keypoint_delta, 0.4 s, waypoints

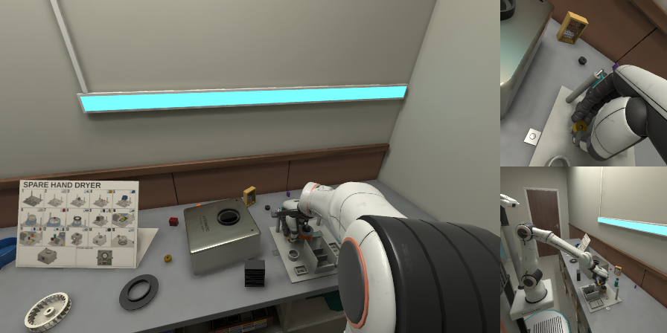R 153 603 587, 1 100 -1, -8 1 100, 14, tips 17 45 176, 34 77 178, 11 83 178, -14 60 79, -31 59 72. Base. Camera 649, 0 47 88, 100 0 0

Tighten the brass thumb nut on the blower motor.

R500500500497500512503499486t512537487i496485493m496478489r500502499l501499500 B500500500
